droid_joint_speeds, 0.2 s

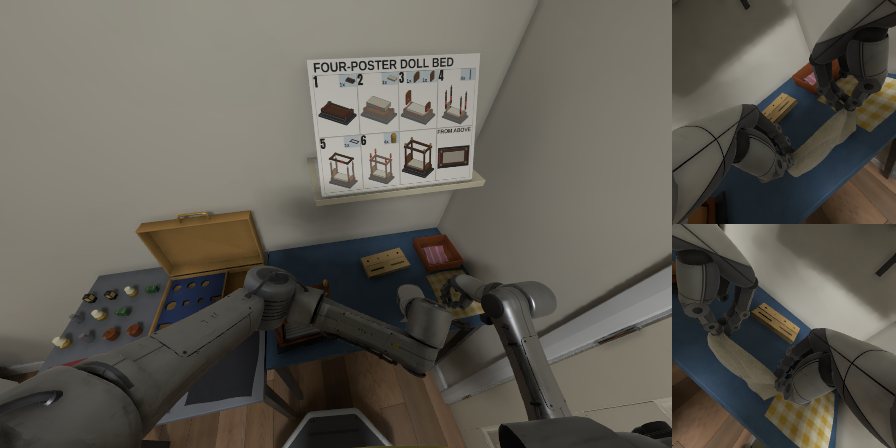R joints -13 23 7 125 37 -77 -10, 435 -383 109, -2 6 -100, 95 30 0, 0, tips 18 48 131, 26 61 134, 6 58 133, -11 46 60. L joints 56 -6 -97 90 16 -91 113, 418 -251 109, 0 -7 -100, -100 7 0, 0, tips 18 -47 132, 25 -60 135, 6 -57 134, -11 -47 60. Torso joints 863. Base. Head -4 45. Camera 135 -9 784, 70 -5 -71, -7 -100 0

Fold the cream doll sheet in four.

[0.00, 0.00, 0.00, -0.01, 0.00, 0.01, -0.01, 1.00, 0.000, 0.000, 0.000, 0.000, 0.000, 0.000, 0.000, 0.000, 0.000, 0.000, 0.000, 0.000, 0.00, 0.00, 0.00, 0.00, 0.00, 0.01, 0.00, 1.00, 0.000, 0.000, 0.000, 0.000, 0.000, 0.000, 0.000, 0.000, 0.000, 0.000, 0.000, 0.000, 0.000, 0.000, 0.000, 0.00, 0.00, 0.00]
